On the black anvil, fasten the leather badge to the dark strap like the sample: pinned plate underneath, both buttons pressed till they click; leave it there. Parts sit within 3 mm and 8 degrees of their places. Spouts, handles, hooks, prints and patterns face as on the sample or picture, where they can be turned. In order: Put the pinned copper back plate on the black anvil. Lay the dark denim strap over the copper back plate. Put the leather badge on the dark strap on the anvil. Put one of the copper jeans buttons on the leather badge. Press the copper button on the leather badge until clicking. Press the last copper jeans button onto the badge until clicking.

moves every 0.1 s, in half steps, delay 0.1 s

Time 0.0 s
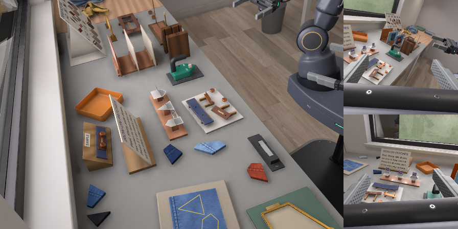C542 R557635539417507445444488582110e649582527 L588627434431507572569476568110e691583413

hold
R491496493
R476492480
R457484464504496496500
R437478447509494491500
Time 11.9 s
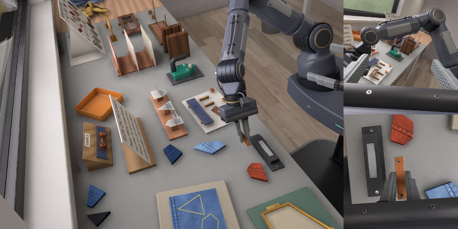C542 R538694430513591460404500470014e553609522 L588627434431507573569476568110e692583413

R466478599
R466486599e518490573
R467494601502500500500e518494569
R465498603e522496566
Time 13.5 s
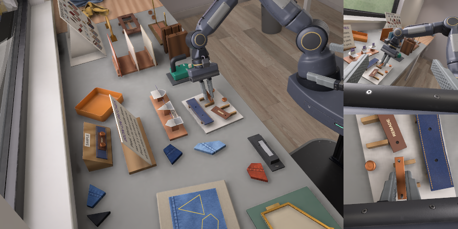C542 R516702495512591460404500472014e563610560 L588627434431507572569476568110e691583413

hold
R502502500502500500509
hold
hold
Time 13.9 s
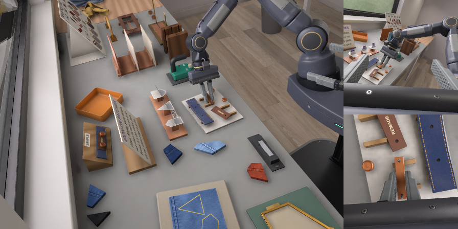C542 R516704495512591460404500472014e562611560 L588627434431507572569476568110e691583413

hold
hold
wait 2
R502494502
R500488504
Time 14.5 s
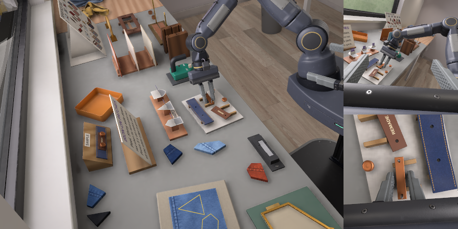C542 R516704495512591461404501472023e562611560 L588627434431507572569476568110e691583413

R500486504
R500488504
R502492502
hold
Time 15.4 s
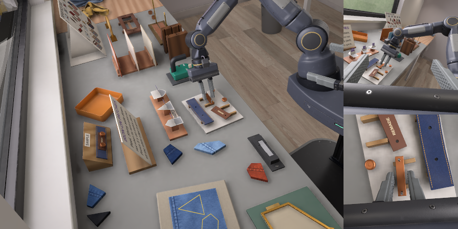C542 R515701496512591460404500472023e564610560 L588627434431507572569476568110e691583413

R504464496
R510452477
R518452454e509480483
R530462427500498500500e500486476
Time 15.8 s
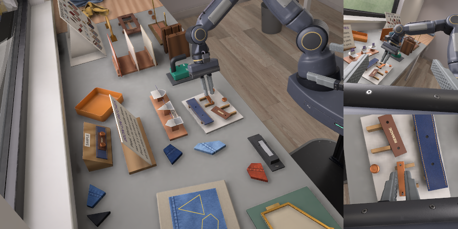C542 R517694493512591460404500472012e566607559 L588627434431507572569476568110e691583413

R536472409e491490465
R539482398e482494457
R539490398500498502500e478496454
R541496396e473502448
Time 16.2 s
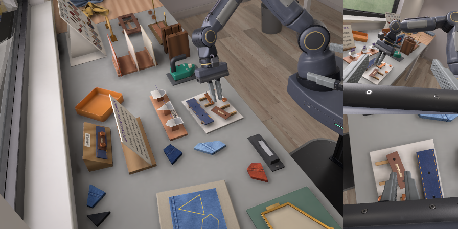C542 R523689474512591460404500471012e564604553 L588627434431507572569476568110e691583413

R539500398e473506444
R541504396e471508438
R541506396500498500500e470510432
R540510400
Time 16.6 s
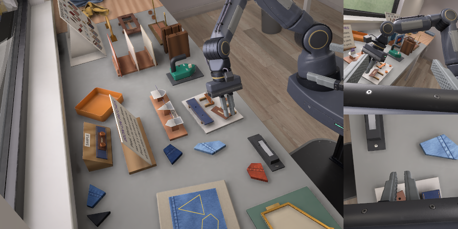C542 R531690453512591460404500470012e559605541 L588627434431507572569476568110e691583413

R538514400
R533516415
R526516432
R518516456
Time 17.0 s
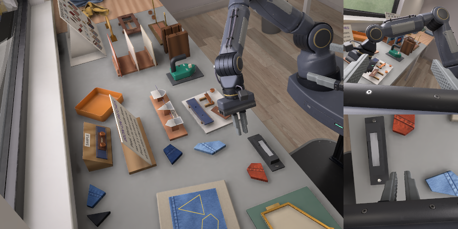C542 R538693434513591461405500470012e554607526 L588628434431507572569476568110e691583413

R512516475
R505510492
R504502498
hold
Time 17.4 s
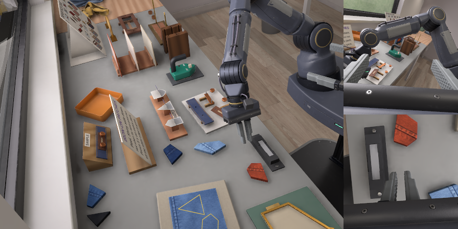C542 R540696429513591461405500470012e553609520 L588628434431507572569476568110e691583413

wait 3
R500500502
hold
R500500502
R500498502
hold
hold
R494490521e498502522
R486482543500500500503
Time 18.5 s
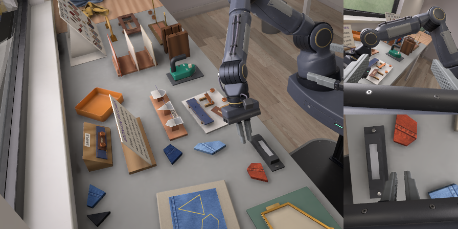C542 R540696429512591461405500470012e553609520 L588628434431507572569476568110e691583413

R476474572
R470470591500500500510
R463468604
R461470608500500500508e531486578
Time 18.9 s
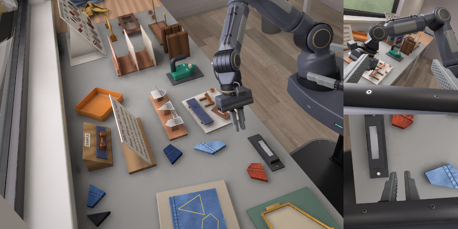C542 R535691442512591461405500470018e555606531 L588627434432507573569476568110e691583413

R461474608e530490574
R461478610500502500500e534490565
R459480610e535490557
R461488612e530494550
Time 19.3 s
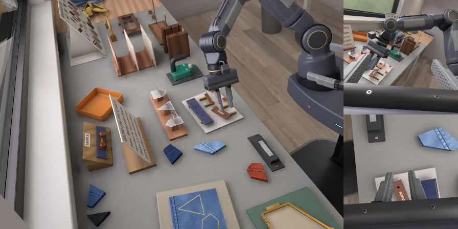C542 R527686464512591460404499470026e562603547 L588627434432507573569476568110e691583413

R461498610e524500544
R463510606500502498500e515506539
R468528591e505514532
R476540568e494520525
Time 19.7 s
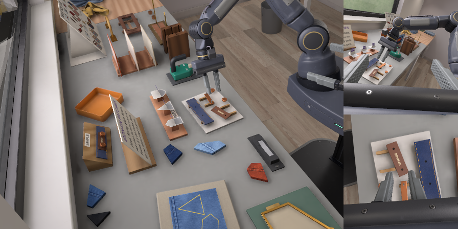C542 R519685486512591460404500471026e568603556 L588627434431507573569476568110e691583413

R487542539e489520515
R495532516e491516509
R502518504
hold
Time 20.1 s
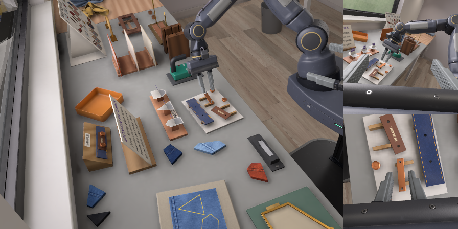C542 R515693496512591460404500472026e567607560 L588628434431507572569476568110e691583413

hold
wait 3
R502498498
hold
hold
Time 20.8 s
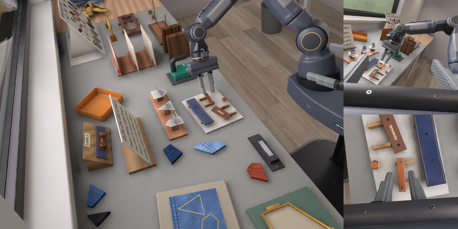C542 R515694496512591460404500472026e566607560 L588627434431507572569476568110e691583413

hold
R502516500
R502534500
R502540500
R502528500
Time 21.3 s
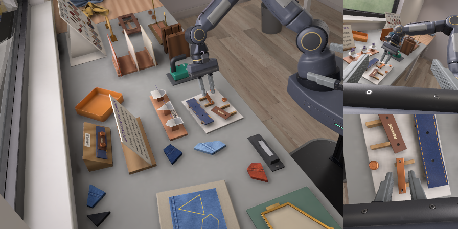C542 R516697496512591460404500472026e565608560 L588627434431507572569476568110e691583413

R504512502
hold
hold
R502500500500500502486
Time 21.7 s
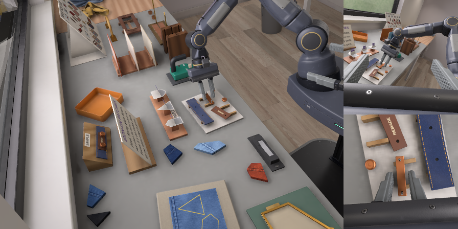C542 R516701496512591460404500472026e564610560 L588627434431507572569476568110e691583413

hold
hold
hold
R500496500
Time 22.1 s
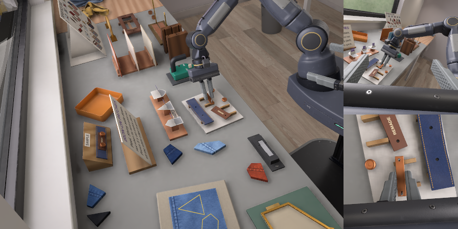C542 R516702496511591460404500472014e564610560 L588627434431507572569476568110e691583413

R500486500
R502478500
R502476500
R502480500
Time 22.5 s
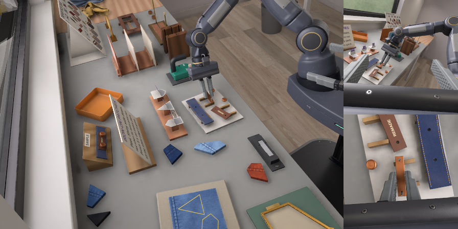C542 R516699496511591460404500472014e565609560 L588627434431507572569476568110e691583413

R502486500
hold
R502498500
hold
R502496498
R505482492
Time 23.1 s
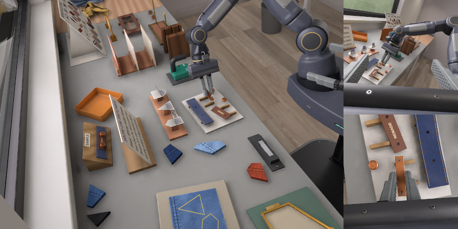C542 R516697496511591460404500472014e566607560 L588627434431507572569476568110e691583413

R510466479
R522458448e502484482
R533464417e494488472
R539476396
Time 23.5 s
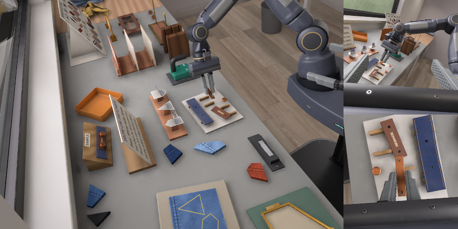C542 R517692491511591460404500472014e567605558 L588627434431507572569476568110e691583413

R543486392500498500500
R545494390
R543500390e469506444
R543504390e467512441
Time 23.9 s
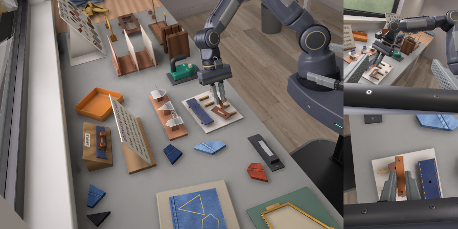C542 R525688469512591460404500471014e563603548 L588627434431507572569476568110e691583413

R541508394500498500500
R541510394
R541514394
R538518406
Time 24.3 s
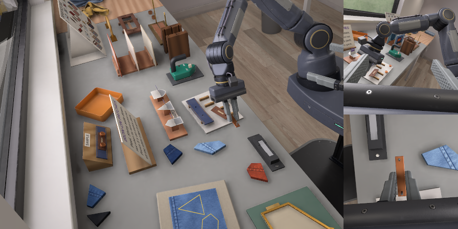C542 R533690447513591461405500470014e557606535 L588628434431507572569476568110e691583413

R531520421e479520438
R522520448e482520457
R511518469e490514473
R505510490
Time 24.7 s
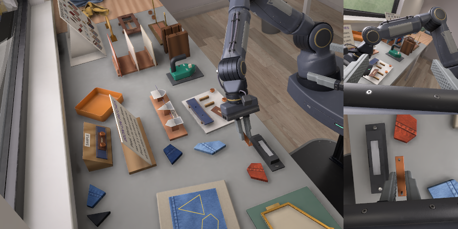C542 R540695430513591461405500470014e552609522 L588627434431507572569476568110e691583413

hold
hold
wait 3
R500498502
hold
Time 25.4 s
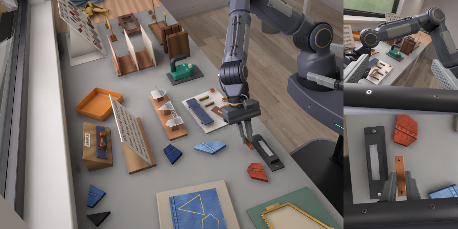C542 R540696428513591461405500470014e552610520 L588627434431507572569476568110e691583413

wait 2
R520500498
R542500492
R561504487
R565508486
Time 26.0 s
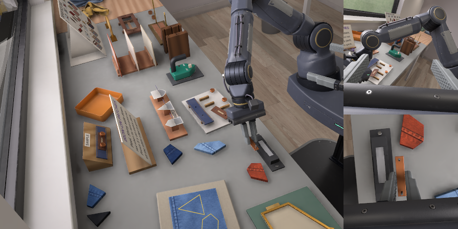C542 R545696427513591461405500470014e553609519 L588628434431507572569476568110e691583413

R555512489500498500500
R536512493
R518514496
R506514499
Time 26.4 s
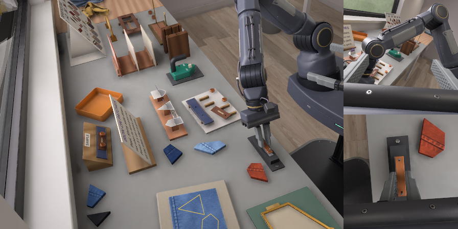C542 R555699425513591461405500469014e556606516 L588627434431507572569476568110e691583413

R502512502
R500510502
R500506502
hold
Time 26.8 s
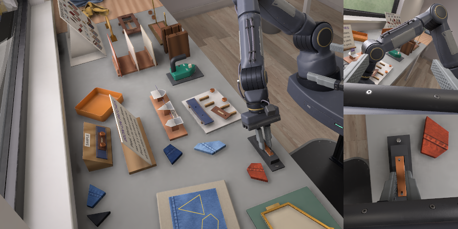C542 R555701425513591460405500469014e555607514 L588627434431507572569476568110e691583413

hold
R500502502
R500496502
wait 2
R502500502
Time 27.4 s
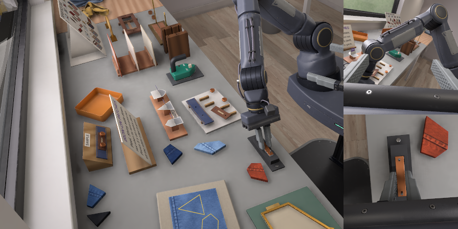C542 R555701425513591461405500469014e555607515 L588628434431507572569476568110e691583413

R502502500
R500504500
R500506500
hold
hold
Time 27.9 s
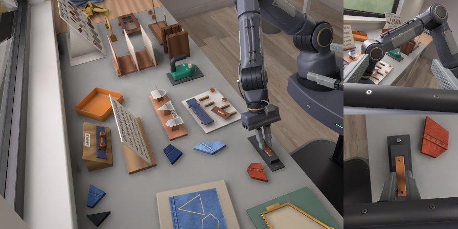C542 R555701425513591461405500469014e555607514 L588627434431507572569476568110e691583413

R500502502
R500496502
hold
hold
R502500502
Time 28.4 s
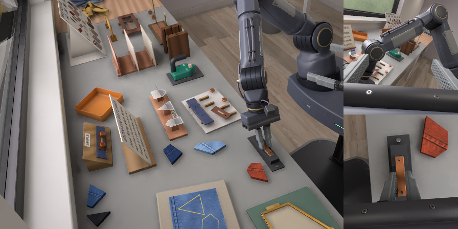C542 R555701425513591461405500469014e555607515 L588628434431507572569476568110e691583413

R502502500e494506501
R502506500
R500506500
hold
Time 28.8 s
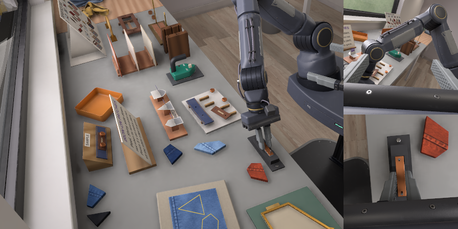C542 R555701425513591461405500469014e555607515 L588627434431507572569476568110e691583413

hold
R500502502
R500496502
hold
hold
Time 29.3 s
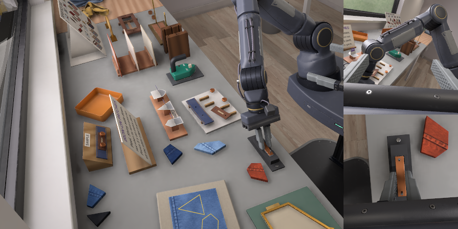C542 R555701425513591461405500469014e555607515 L588628434431507572569476568110e691583413

R502500500
R502502500
R502504502
R500506502
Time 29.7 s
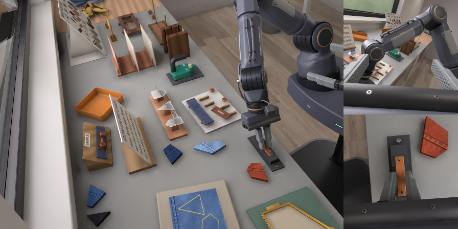C542 R555701425513591461405500469014e555607515 L588627434431507572569476568110e691583413

hold
hold
hold
R500506502500500500510
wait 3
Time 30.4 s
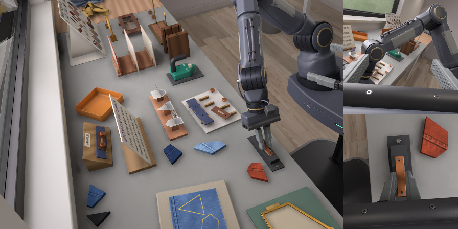C542 R555701425513591460405500469016e554607515 L588628434431507572569476568110e691583413

hold
hold
R496496500
R494480501
R487460513
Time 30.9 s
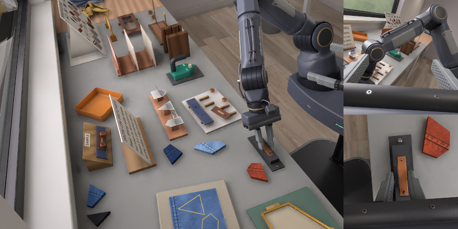C542 R555701425513591461405500469024e555607515 L588628434431507572569476568110e691583413

R471446533
R451448556500498500511e505490564
R438460570500496500500e500500570
R427472581500496500523
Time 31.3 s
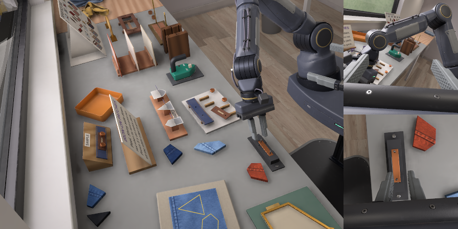C542 R549692431513591461405500469024e557604523 L588627434431507573569476568110e691583413

R425480581500496500500
R425486583500496500507
R425492583498496500500e496516552
R423498585500496500500e492524549
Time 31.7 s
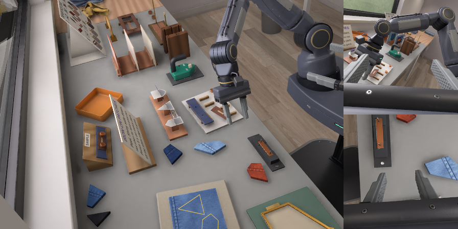C542 R534687447514591461406500466050e557605536 L588627434431507572569476568110e691583413

R423502585500494500500
R425508581
R427514581500496500500
R432522574
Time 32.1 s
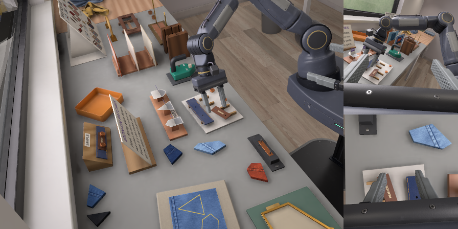C542 R518687464515591460407499463050e556609545 L588627434431507572569476568110e691583413

R443530563500496500500
R460532544e481534514
R478530524e485528509
R493520509
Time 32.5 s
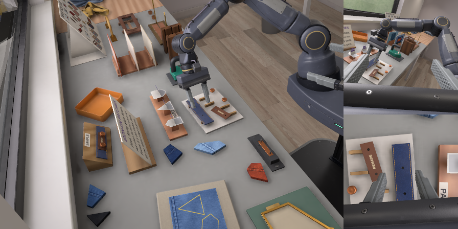C542 R506693477517590461408500460050e553616549 L588627434431507572569476568110e691583413

hold
hold
R502500500
hold
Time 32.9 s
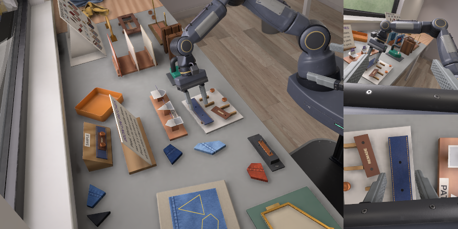C542 R505696479517590461408500460050e552618550 L588627434431507572569476568110e691583413

hold
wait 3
R502516500
R502532500
R502536500
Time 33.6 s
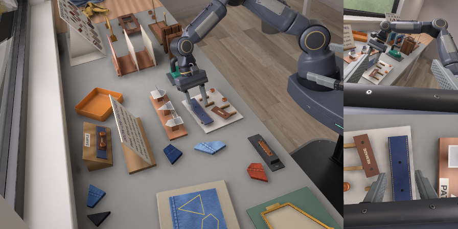C542 R505697479517591461408500460050e551618549 L588627434431507572569476568110e691583413

R502524502
R504514500
hold
R502498500
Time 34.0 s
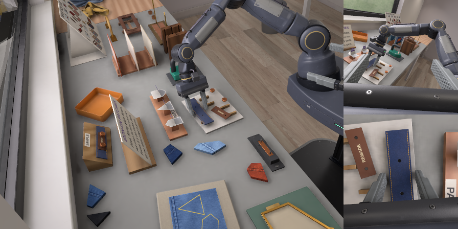C542 R505703479517590461408500460050e550621549 L588627434431507572569476568110e691583413

R500496500498500500486
hold
hold
hold
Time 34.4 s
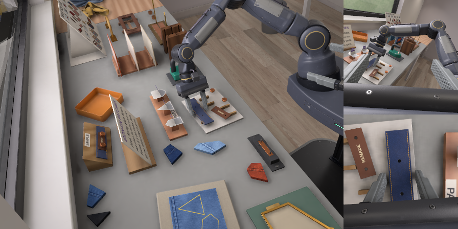C542 R505703479517590460408500460044e550621550 L588627434431507572569476568110e691583413

hold
R502488500
R502476500
R502462500
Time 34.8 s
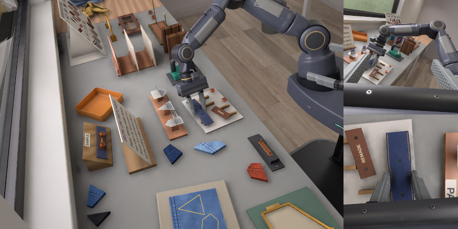C542 R505703478517590460408500460036e550621550 L588628434431507572569476568110e691583413

R502458500
R502464502
R502474502
hold
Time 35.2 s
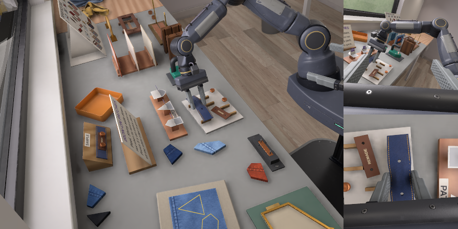C542 R505695478517590460408499460036e552617549 L588627434431507572569476568110e691583413

R502494500
hold
hold
R504482498
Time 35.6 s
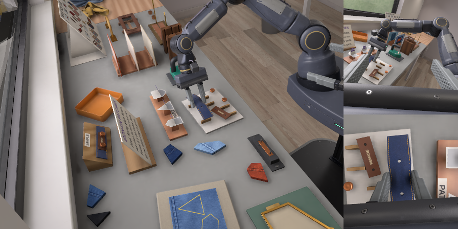C542 R505694478517590460408499460036e553616549 L588627434431507572569476568110e691583413

R509464491e508486499
R526448470502502502500e513476493
R542450448502504500500
R556460429500504500500
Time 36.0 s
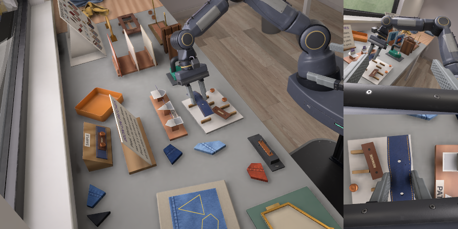C542 R507688476516590460408499461036e554614549 L588627434431507572569476568110e691583413

R563478420500504500500
R567494416500504500500
R569504414500506500500
R567512416500506500500e495494460
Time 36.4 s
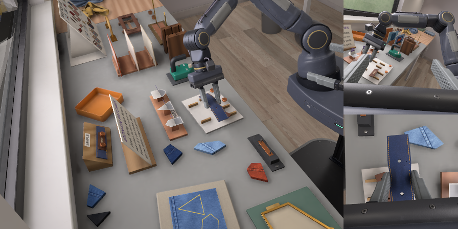C542 R519683460515591461407500464036e557608542 L588627434431507572569476568110e691583413

R567518418500506500500e490500457
R565524418
R563528420500504500500
R554530433500504500500
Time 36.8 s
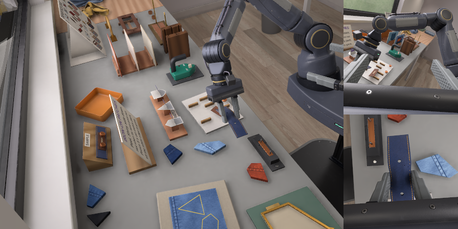C542 R532686443514591460405500467036e555607533 L588628434431507572569476568110e691583413

R544530450
R527526468498502500500
R517520483
R507510493
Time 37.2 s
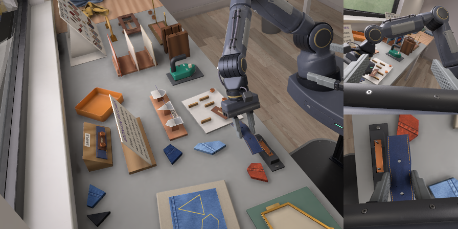C542 R541693431513591460405500469036e554607523 L588628434431507572569476568110e691583413

hold
hold
hold
hold
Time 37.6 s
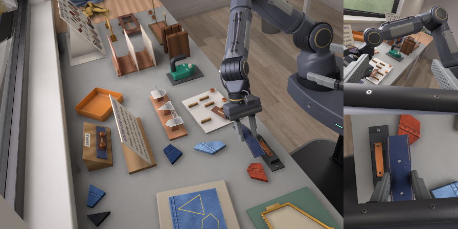C542 R542694430513591460405500470036e554608522 L588627434431507572569476568110e691583413

R500498502
hold
R500498502
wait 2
R518500494
R537500487e503496488
R554504477e506494479
